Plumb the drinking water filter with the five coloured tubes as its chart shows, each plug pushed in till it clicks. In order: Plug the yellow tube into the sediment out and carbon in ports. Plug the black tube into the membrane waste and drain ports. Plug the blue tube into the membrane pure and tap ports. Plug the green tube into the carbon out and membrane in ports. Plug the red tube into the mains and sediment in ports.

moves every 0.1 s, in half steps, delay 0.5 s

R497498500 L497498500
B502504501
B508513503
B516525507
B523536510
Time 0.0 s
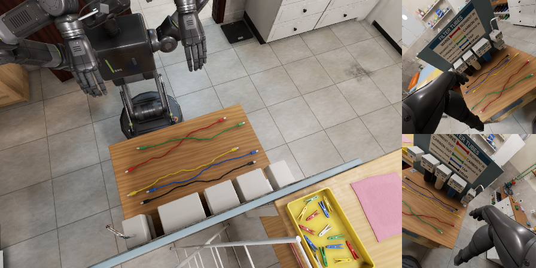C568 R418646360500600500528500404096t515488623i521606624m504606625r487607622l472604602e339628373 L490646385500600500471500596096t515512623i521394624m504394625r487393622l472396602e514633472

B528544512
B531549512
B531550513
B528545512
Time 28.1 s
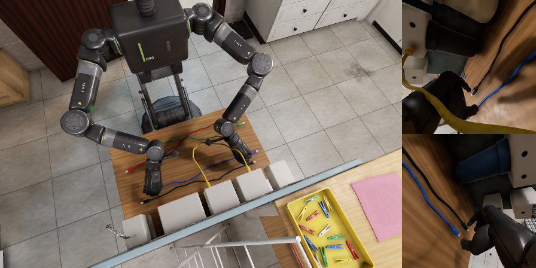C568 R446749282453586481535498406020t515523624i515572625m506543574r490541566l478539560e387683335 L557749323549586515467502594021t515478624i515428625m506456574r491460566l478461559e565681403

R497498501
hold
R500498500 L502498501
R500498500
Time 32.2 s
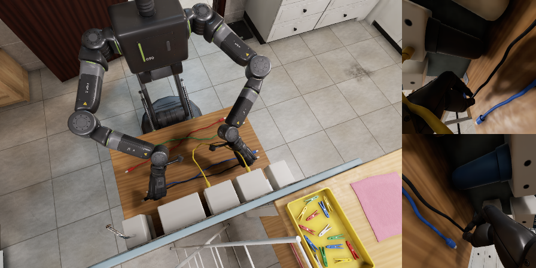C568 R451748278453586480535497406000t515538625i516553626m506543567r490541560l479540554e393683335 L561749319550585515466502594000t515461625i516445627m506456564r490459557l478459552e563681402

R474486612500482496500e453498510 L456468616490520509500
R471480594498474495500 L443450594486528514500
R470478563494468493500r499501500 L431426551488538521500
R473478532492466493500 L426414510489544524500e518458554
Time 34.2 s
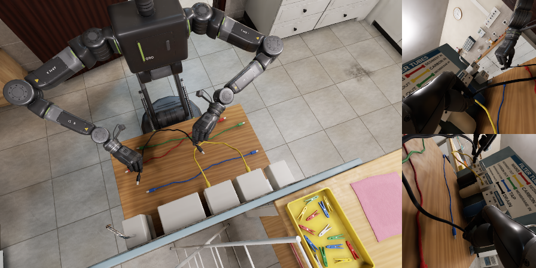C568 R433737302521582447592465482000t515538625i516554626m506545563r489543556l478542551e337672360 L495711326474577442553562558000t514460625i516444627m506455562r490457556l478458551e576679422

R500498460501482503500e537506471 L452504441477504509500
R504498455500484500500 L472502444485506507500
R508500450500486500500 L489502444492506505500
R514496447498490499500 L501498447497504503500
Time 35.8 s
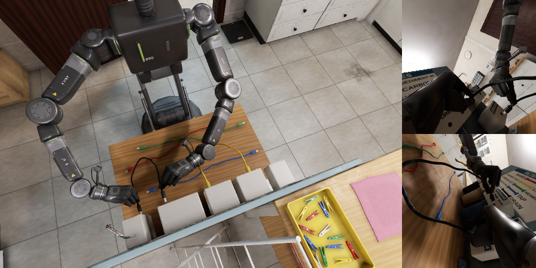C568 R434738270540584464591466522000t515538625i516554626m506545563r489543556l478542551e361673342 L465712282444541428548587511000t515460625i516444627m506455562r490457556l478458551e534703389

L503498503
R500498504
hold
hold
R502498501496504499500 L503498499502504501500
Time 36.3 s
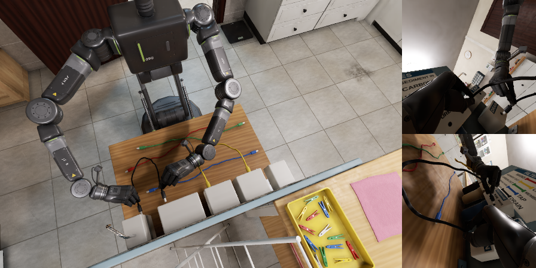C568 R434738270540584464591466522000t515538625i516554626m506545563r489543556l478542551e361673342 L466712282444541428548587512000t515460625i516444627m506455562r490457556l478458551e534703389

R503500497493508497500 L507496494506506502500
R502500494493508497500 L507496492506506502500
R502498494493506497500 L507496492504504501500
R503498497496504499500 L505498493
R503496497 L504496495
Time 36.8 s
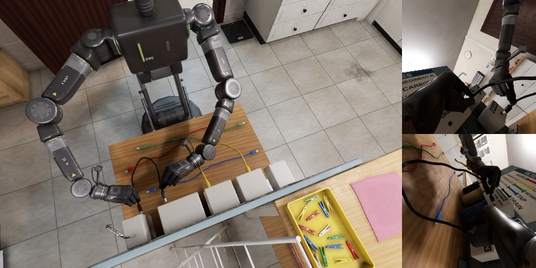C568 R434738270540584464591466522000t515538625i516554626m506545563r489543556l478542551e361673342 L466712282444541428548587512000t515460625i516444627m506455562r490457556l478458551e534703389

R504496495 L504496495499502502500
R505496493 L506496496
R505498493 L507498494500500500500
R505496493 L507498494
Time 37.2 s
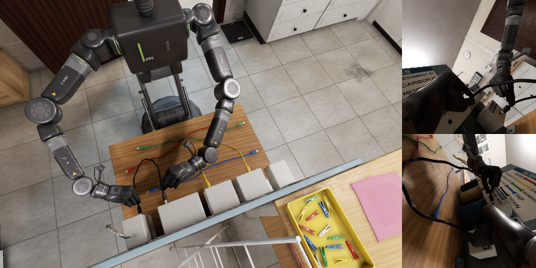C568 R435738269540581458592465519000t515538625i516554626m506545563r489543556l478542551e359674343 L467713280441542431548587513000t515460625i516444627m506455562r490457556l478458551e532700386

R504496495
hold
hold
hold
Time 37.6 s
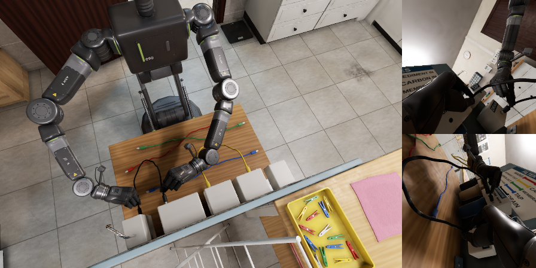C568 R435738267540581457592465519000t515538625i516554626m506545563r489543556l478542551e361675342 L467712279440542432547587512000t515460625i516444627m506455562r490457556l478458551e530699385

hold
hold
hold
hold
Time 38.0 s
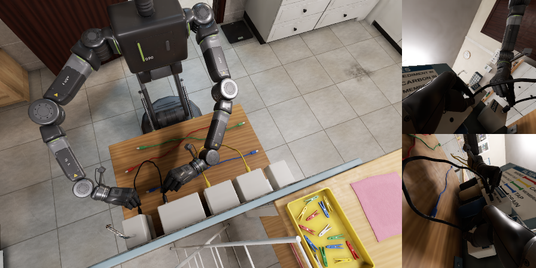C568 R436738267540581457592465519000t516538625i516554626m506545563r489543556l478542551e362675341 L468712278440542432548587513000t515460625i516444627m506455562r490457556l478458551e529698384

hold
R504496489 L509500488
R507496481 L513502482
R509498476 L516504476
R510498474 L518504475
R509498471 L522504470
R510498468 L525504469t505462480i508540477
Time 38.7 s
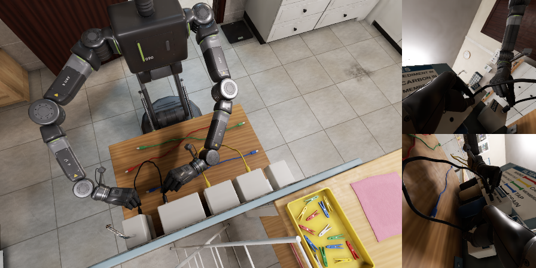C568 R436738267540581458592465519000t516538625i516554626m506545563r489543556l478542551e362675341 L468712278440542432548587513000t515460625i516444627m506455562r490457556l478458551e529698384

R510500467i509457472 L527504469t504467484i506536482m500500501r500500501e422468475
R511502470 Lt503472488i505531486m500500502r500501501l501501501e422468479
Lt502477491i504525489m500501503r500501502l501501502
L523508479t501482494i502519493m500501503r500501503l501501502e513500501
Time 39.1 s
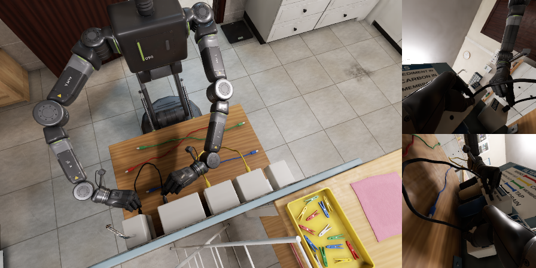C568 R436738264540582458592465519000t516538625i517554626m506545563r489543556l478542551e366676340 L468713276439542433548587512000t515460625i517445627m506455562r490457556l478458551e523696381

L523508479t500488496i501513496m500501503r500501503l501501502e542510507
R506500479 L520508482t500489497i502513496m500500503r500501503l500501503
R504500489 L514506490m500500503r500501503
R501498498 L506504502m500500503l500500502
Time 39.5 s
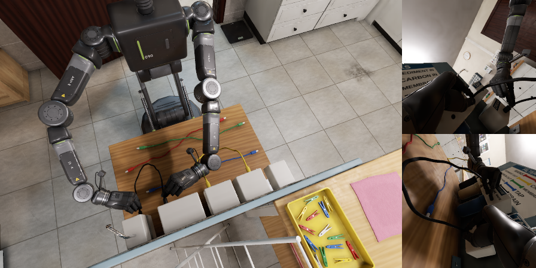C568 R437738263540582458592465519000t516538625i517554626m506545563r489543556l478542551e370677339 L469712274438542433547588511000t515461625i517445627m506455563r490457556l478458551e508691377

R499498504 L501502509
R498498510 L498498512t498488496r500500501
R499496508 L498498512t499487495i502515495
Lt499485495i502516495
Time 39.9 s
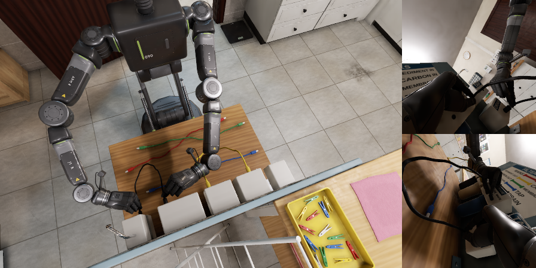C568 R437738263540582458592465519000t516538625i517554626m506545563r489543556l478542551e370677338 L469712274439542433547587512000t517461625i517445627m506456567r490459560l479460554e514692378

Lt499484494i502517494
Lt499483494i502518493m500500499r500500499
Lt499481493i502519493l501500499
R500498504 Lt500480493i503520493
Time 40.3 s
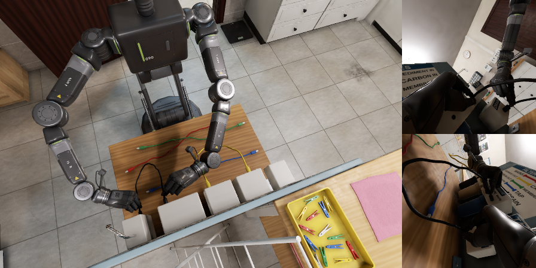C568 R437738264540581458592465519000t515538625i516554626m506545563r489543556l478542551e365676340 L469712275440543432548587513000t517461626i517445627m506456570r490459562l478460556e526696382

Lt500479492i503521492m500500499r500500499
Lt500478491i504522491
Lt500477491i504523491m500500499
Rt504535481i508463478m500500501r500500501l500500501 Lt499482493i502519493
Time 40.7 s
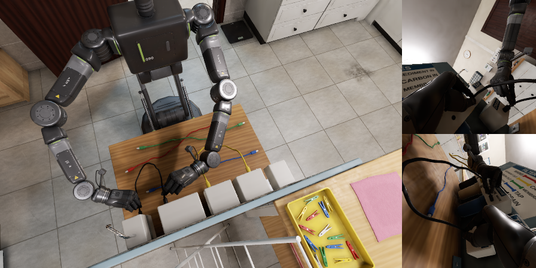C568 R437738264540581457592465519000t515538625i516554626m506545563r489543556l478542551e364675341 L469712276441543432548587513000t517462626i517445626m506456570r490459562l478460556e528697383

R498494506t502514493i503484492m500499505r500499502 L500496511t498497497i500505497m500500503r500500502l500500502
R494486511500502500500t500491499i500509499m500497508r500499505l501498504 L506492517500500500500t498512499i499489499m500500505r500501504l500501504
R489472517500504500500t500484500i499517499m500499508r500498508l501498507 L515486527503496499500t498516499i499484499m500500505r500501505l500501504
R487462529499506502500t500481501i499518499l501498506 L526480538505494498500t500517500i499482499m500500502r500500502l500500502
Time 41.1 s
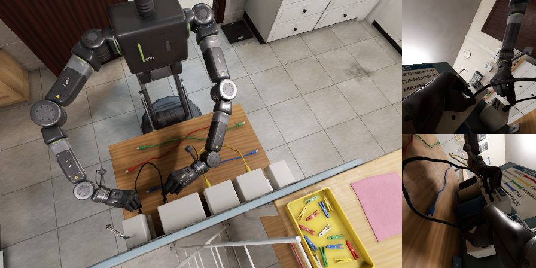C568 R436738265540581457592465519000t515538625i516554626m506545563r489543556l478542551e363675341 L469712276441543431548587513000t517461625i517445627m506456569r490459561l479460555e528697383

R491460535499508502500t500489501i499512500m500501503 L529478543505492498500t500509500i499491500m500500501r500500501
R498470540502512501500t500497500i500503500m500500502r500500502l500500502 L529484547508490497500t501503500i500498500m500500501
R503478544504514495500m500500502 L530488556510490497500r500500501
R509478561502518490500r500499501 L537490572515488495500t500499500
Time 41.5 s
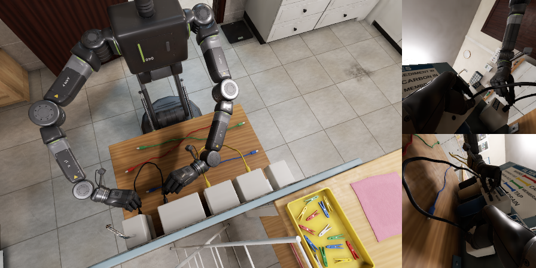C568 R436737265539581457592465518000t515536623i516557625m506543569r490542560l478540554e362675341 L469712277441543431548587514003t515466624i516441625m506456572r490460564l479461558e530697384

R513478584501524485500l501500500 L544488592518486492500
R515474600501530487500 L551484609521482491500
R519472608501532492500 L554484617521480491500
R523472607500534496500 L554488617521478491500
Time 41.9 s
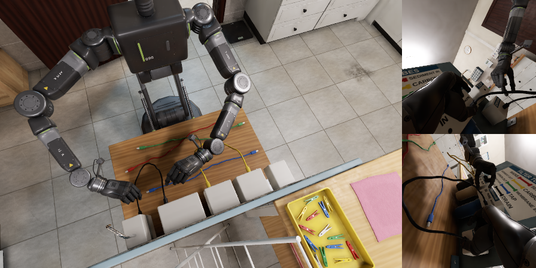C568 R434730273536582455593465511021t515522624i515572625m507543573r490541565l478539559e353669346 L475708286447548430549585521022t515479624i515428625m506456574r490460566l478461559e544698392

R525476604501536498500 L555490615521476489500
R526482600503536503500 L555492615522472487500
R529488592506536507500 L558496612523470485500
R536498580509536510500 L569510601523464483500
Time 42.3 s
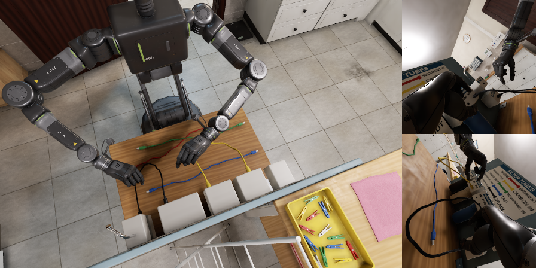C568 R436726290533579449590457492021t515522624i515572625m506543574r490540566l479539560e341668355 L486707306459560431550578539020t515478624i515428625m506456574r490460566l478461559e563695407

R540510562511534511500 L578528583526460482500
R543522551514532514500 L583544564529458481500
R542528542516528515500 L586556550529456481500
R542532535515526516500 L588564544529454481500
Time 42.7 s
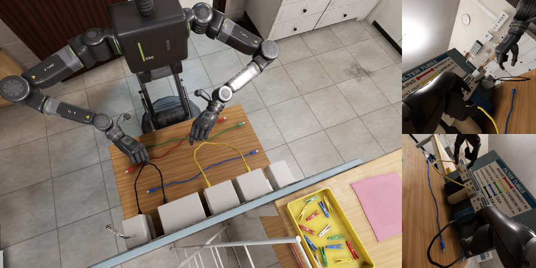C568 R441722311519580443585458469021t515522624i515572625m506543574r490540566l479539560e337667360 L499706330478573436546566559020t515478624i515428625m506456574r490460566l478461559e577687427

R541536528513528518500 L586568543529454481500e502500511
R543542523513528518500 L586568543529456481500e500502506
R544546514511530517500 L586570543526456482500e500506506
R545548506509530516500 L591574543525456484500
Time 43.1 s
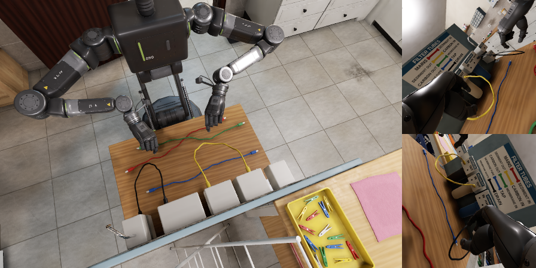C568 R448725325499586448578468446021t515522624i515572625m506543574r490540566l479539560e352670347 L516713348506585448532548582020t515478624i515428625m506456574r490460566l478461559e582681443

R539548500505530515500 L592574535523460485500
R529546481503530514500 L586570509521464484500
R519546456504532512500 L575562477518466486500
R503536430503528508500 L552544447515474489500
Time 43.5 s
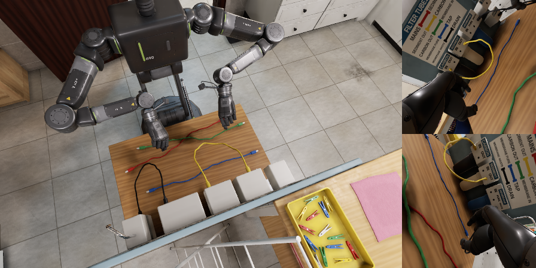C568 R457734331479589459568483429021t515522624i515572625m506543574r490540566l479539560e376676336 L536728358531591472507527596020t515478624i515428625m506456574r490460566l478461559e583681447

R482522412502518505500 L530524428511482493500
R468508404501510503500e472484496 L511508421508488497500e477512421
R463502405500506500500e468480494 L503504420506492496500e474508422
R465502407500504500500e472484496 L502500422504494495500e470508427
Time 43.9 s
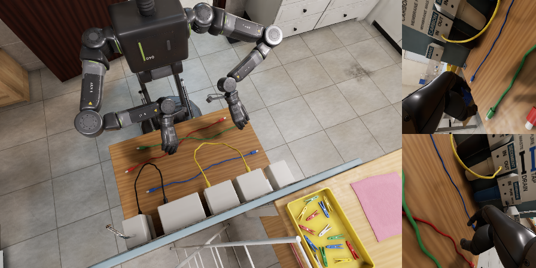C568 R464744329461587470552494415021t515522624i515572625m506543574r490540566l479539560e397684335 L556743364545589498481511598020t515478624i515428625m506456574r490460566l478461559e582684447

R467502413500504500500e477490498 L502500426503496497500e470510433
R473498425498504499500e485492499 L500500438501496498500e473506447
R478500447498504499500 L500500455501496498500
R486498469 L499498474
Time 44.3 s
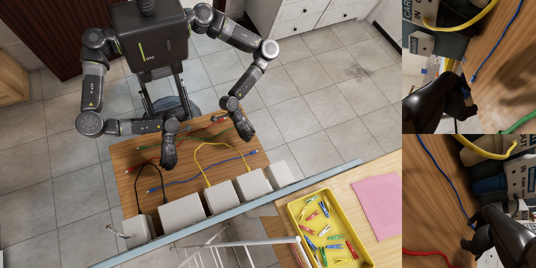C568 R460748311454586477540497408021t515522624i515572625m506543574r490540566l479539560e397685335 L563749350548587512469504595020t515478624i515428625m506456574r490460566l478461559e578689432

R493498489 L499498491
R498498499500500500500
R499498502
L499498502
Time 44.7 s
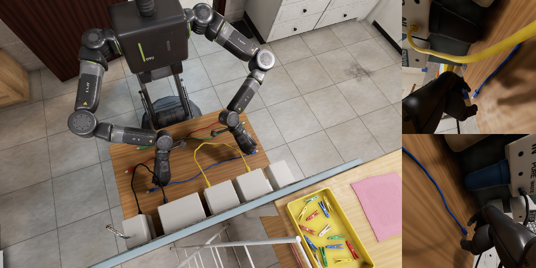C568 R454749293453586479537498407021t515522624i515572625m506543574r490540566l479539560e393683334 L563750335549586516465503594020t515478624i515428625m506456574r490460566l478461559e572690418

hold
hold
R497498501 L496498500
hold
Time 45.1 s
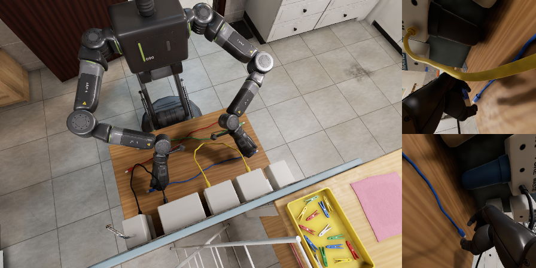C568 R453749290453586479536497407021t515522624i515572625m506543574r490540566l479539560e392682335 L563750333549585516465503593020t515478624i515428625m506456574r490460566l478461559e570691415

R497498501
hold
hold
R501516492t500503500i500498500 L504514491t500497500i500503500
R502532484t500505500i500496500 L507530481t500496500i500505500
